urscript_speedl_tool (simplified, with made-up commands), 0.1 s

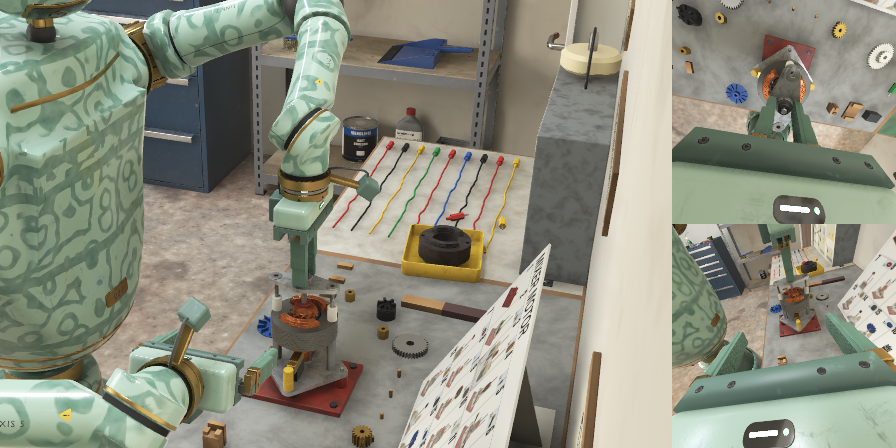R -120 612 855, 26 30 92, 96 0 -27, 110. L -31 634 1071, 0 100 -1, -30 0 -95, 23. Base. Camera 823, 1 46 89, 100 -2 0

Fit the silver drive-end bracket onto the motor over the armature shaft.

right: speedl(in_tool([0.000, 0.000, 0.000, 0.00, 0.00, 0.00]), a=5)
right: rq_move(0)
left: speedl(in_tool([0.000, 0.003, 0.025, 0.00, 0.00, 0.00]), a=5)
left: rq_move(238)
set_base([0.000, 0.000, 0.00])
